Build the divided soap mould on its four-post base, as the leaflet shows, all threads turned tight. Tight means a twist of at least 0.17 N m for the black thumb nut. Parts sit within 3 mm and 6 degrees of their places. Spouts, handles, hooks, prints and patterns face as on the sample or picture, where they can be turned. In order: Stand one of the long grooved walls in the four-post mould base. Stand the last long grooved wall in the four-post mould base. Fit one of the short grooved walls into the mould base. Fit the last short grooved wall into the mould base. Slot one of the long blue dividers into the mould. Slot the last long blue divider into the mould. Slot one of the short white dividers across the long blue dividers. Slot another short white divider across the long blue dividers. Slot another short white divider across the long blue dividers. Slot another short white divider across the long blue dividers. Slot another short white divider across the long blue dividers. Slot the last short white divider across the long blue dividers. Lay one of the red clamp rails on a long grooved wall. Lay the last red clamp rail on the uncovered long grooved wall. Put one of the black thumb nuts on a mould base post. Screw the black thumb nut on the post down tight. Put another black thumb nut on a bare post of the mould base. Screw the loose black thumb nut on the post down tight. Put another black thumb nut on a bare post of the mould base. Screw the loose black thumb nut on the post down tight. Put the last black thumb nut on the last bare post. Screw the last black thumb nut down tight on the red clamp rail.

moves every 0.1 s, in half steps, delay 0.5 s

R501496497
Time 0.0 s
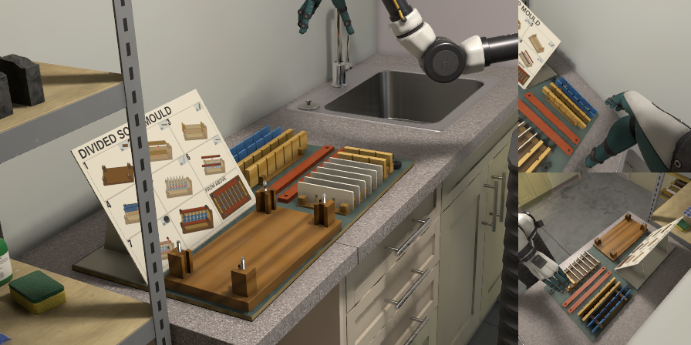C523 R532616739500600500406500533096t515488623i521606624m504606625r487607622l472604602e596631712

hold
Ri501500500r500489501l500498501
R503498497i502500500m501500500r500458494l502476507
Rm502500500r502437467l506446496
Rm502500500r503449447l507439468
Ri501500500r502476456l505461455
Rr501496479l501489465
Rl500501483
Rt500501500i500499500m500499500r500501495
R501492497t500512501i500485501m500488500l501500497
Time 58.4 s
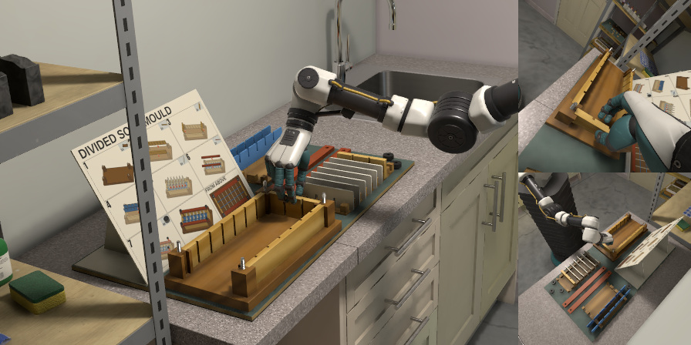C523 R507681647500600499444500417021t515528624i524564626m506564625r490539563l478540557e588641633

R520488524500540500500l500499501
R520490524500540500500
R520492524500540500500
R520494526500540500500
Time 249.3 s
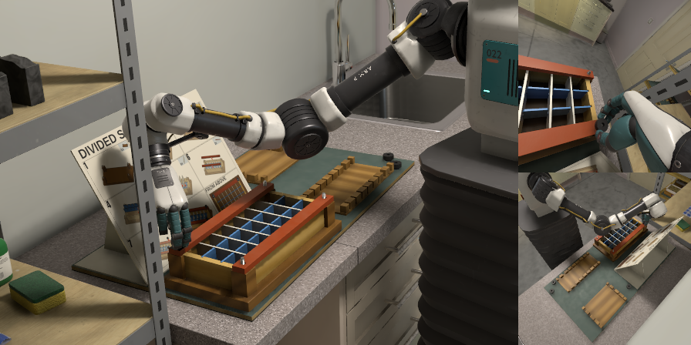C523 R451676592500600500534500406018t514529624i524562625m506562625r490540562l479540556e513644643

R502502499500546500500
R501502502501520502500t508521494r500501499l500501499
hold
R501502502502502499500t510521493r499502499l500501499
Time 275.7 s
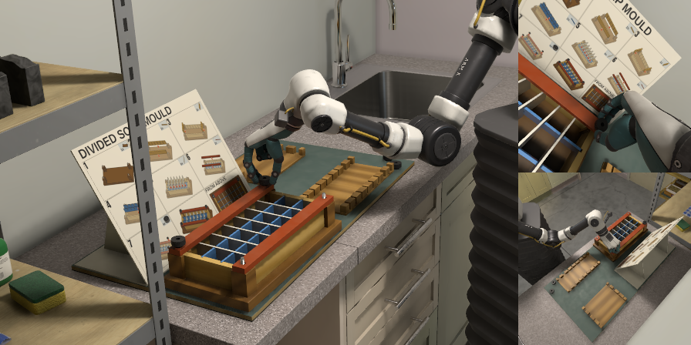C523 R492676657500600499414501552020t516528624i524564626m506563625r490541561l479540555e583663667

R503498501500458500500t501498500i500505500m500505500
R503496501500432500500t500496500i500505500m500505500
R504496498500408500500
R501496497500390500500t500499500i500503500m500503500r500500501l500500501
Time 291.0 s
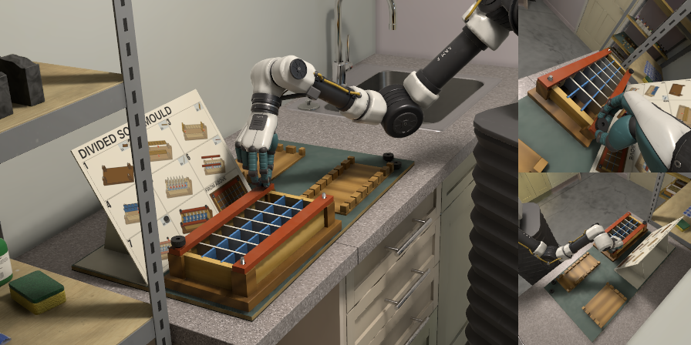C523 R492676657500600500464500407020t515529624i524563626m507564625r490541563l479539557e571658698

R503496503502618499500
R503496503502618499500
R503496503503618501500
R503496503503610501500
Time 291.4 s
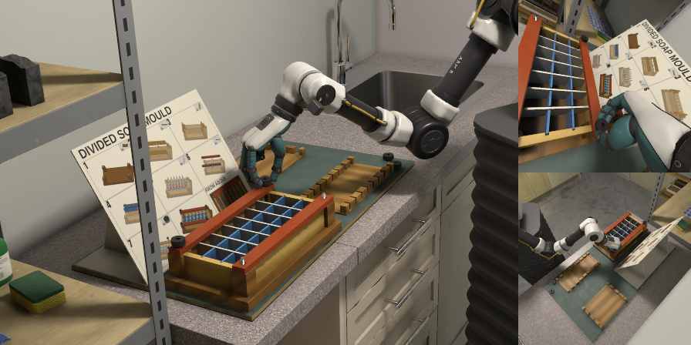C523 R492676657500600499404500472020t515528624i524563626m507564625r490541561l479539556e582666684

R503496503503598501500i499497499l500501499
R503494503501560502500t500503500i500499500m500499500
R503494501500516500500t500501500i500501500m500501500l500499500
R504496500500476500500t500498500i500503500m500503500l500499501
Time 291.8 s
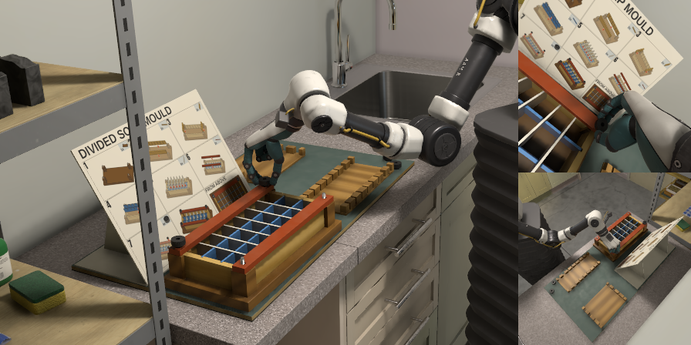C523 R492676657500600499409501541020t516528624i524563626m507563625r490541561l479539556e582662666

R504496500500448500500t500496500i500505500m500505500
R503496501500422500500m500505500
R500496500500398500500t500499500i500505500m500504500r500500501l501500501
R501498497500386500500t500501500r500499503l501500502
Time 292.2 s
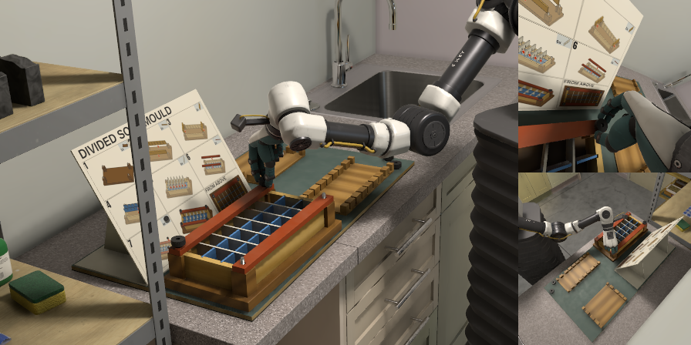C523 R492676657500600501461499592021t516527624i524562625m507563625r490541561l478540555e574653658

R501496497500382500500
R502496499500382500500r500499503l500500502
R502496499498382501500t499500500l500500502
R503496497498386501500r500500502
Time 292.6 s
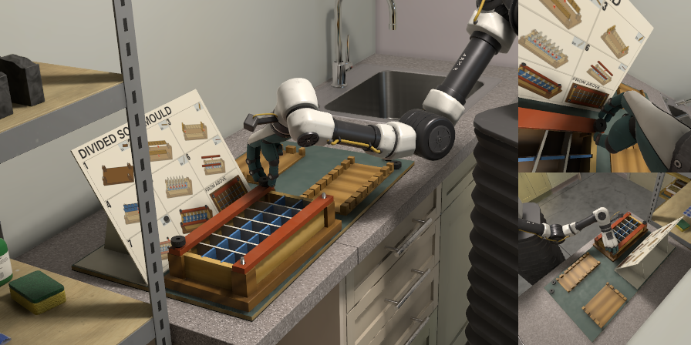C523 R492676658500600500435500576029t516523625i524567625m507567625r490541561l478539556e579658661

R503496497500388500500
R503496497500386500500
R504496498499382498500
R504494498497382499500
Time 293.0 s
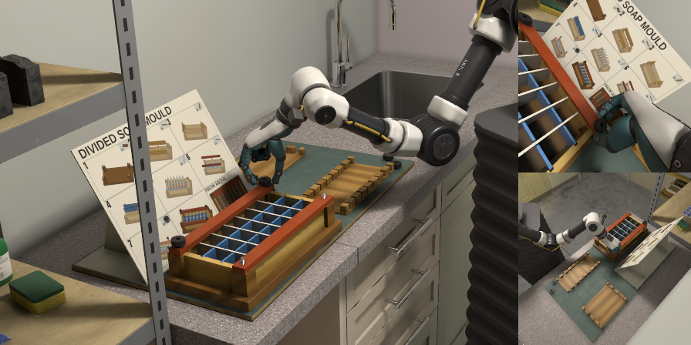C523 R491676658501600501400500506031t516524625i524570625m507569625r490540564l479539558e583665675

R504494498499382498500
R504494498499388498500t500506500i500495500m500496500
R504494498499406498500
R504494498497434499500t500506500i500495500m500495500
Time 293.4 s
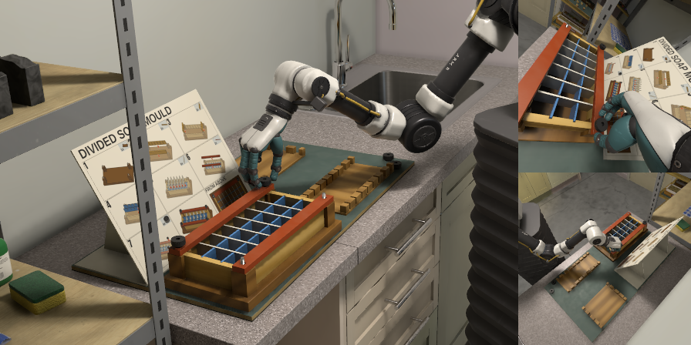C523 R491676657500600502426501433031t515524625i524570625m507569625r490540566l479539559e576662694

R504494498499468498500i500495500m500495500
R504496500500490500500t500500499i500495500m500495500
Ri500495500m500501500
R504496500500500500500t499505499i499499500m500499500
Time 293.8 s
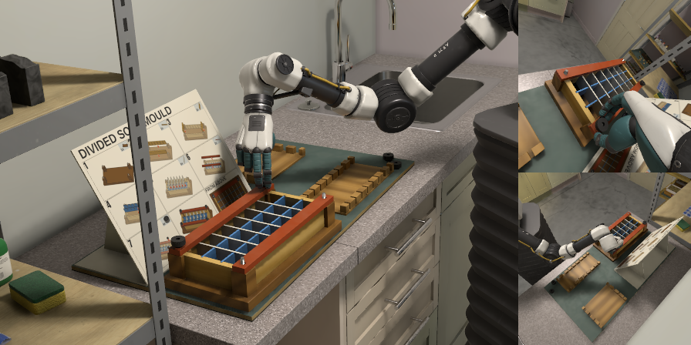C523 R492676657499600501497501400029t515525625i524569625m507569625r490540566l479539559e563651695

Rt500510498i499498499m500497498r500500498l500500499
R503496501500504500500t501516496i499495498m499493497r500500497l500500497
R504496498500510500500t501518495i499492497m499491496l501500497
R504498498500526500500r500500497
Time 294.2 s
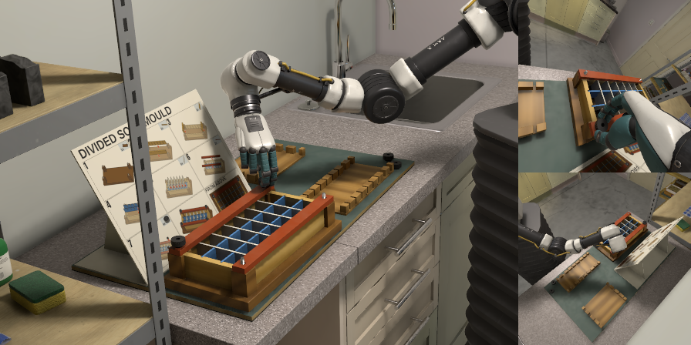C523 R492676657500600500527500404021t516528625i524563626m507564626r490540566l479539559e558644691

R504498498501546502500r500500497l501501498
R502500499501570502500l500500498
R502502499500588500500t502518495m500491497r500500497l500500498
R502502499500600500500t502520493i498492497m500490496l500500498
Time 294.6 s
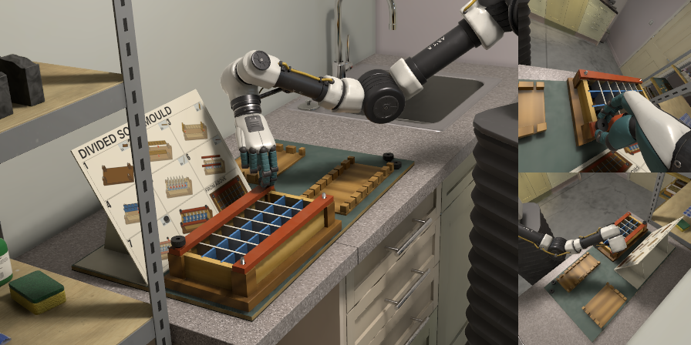C523 R492676657500600500527500404019t515529625i524563626m507564625r490540565l479539559e558644691

R500504500500602500500t502522493i498490497m500489496r500501497l500501498
R500504500500594500500t503523492m499488495l500501498
R500502500501580502500l500501498
R500502500501550502500r499501498
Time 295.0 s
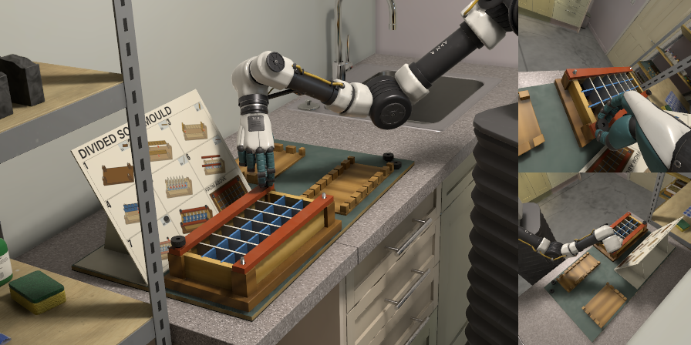C523 R492676657500600501497501400017t515530624i524561625m506564625r490540561l479540555e564651696

hold
R499502503502504499500
hold
hold
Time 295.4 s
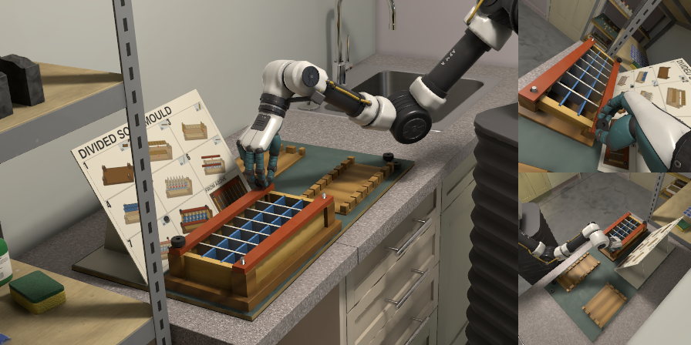C523 R492676657500600500435500424017t515531624i524561625m507564625r491541558l479540553e575661697

R499502503502516499500
R499504503502536499500
R499504503502568499500
R499504503502592499500
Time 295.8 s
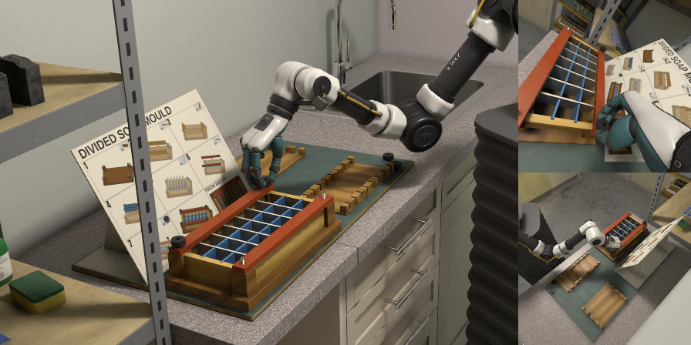C523 R492676657499600499420499440017t514531624i524561625m506564625r490542556l478541551e578664693

R500504504502598499500t506523492m500487495r500501499l500501500
R500502504504588498500
R501502506504558498500t511523492m499486494
hold
